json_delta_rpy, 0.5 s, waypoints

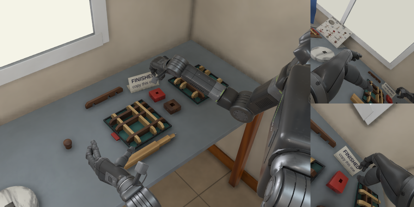R 566 -445 110, 11 -33 -94, 85 -45 26, 18, tips 15 30 124, 24 63 125, 7 63 125, -10 40 66, -21 39 60. L 491 120 278, 35 -91 -22, -93 -33 -13, 96, tips 15 12 123, 21 -106 124, 4 -106 125, -13 -107 122, -28 -104 102. Base. Camera 151 652 1057, 26 -67 -69, -93 -38 2

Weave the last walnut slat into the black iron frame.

{"right": {"position": {"x": 36.0, "y": 54.6, "z": -16.2}, "rotation": {"roll": -5.2, "pitch": 19.0, "yaw": -5.3}, "grip": 0.18, "thumb": {"thumb_x": 0.2, "thumb_y": -0.6, "thumb_z": -0.2}, "index": {"index_x": -0.8, "index_y": -0.1, "index_z": 0.0}, "ring": {"ring_x": -0.1, "ring_y": 0.5, "ring_z": -0.3}, "little": {"little_x": -0.2, "little_y": -0.5, "little_z": -0.3}}, "left": {"position": {"x": 1.0, "y": 0.6, "z": -0.6}}, "base": {"forward": 0.2, "left": 0.1, "turn_left": 0.0}}
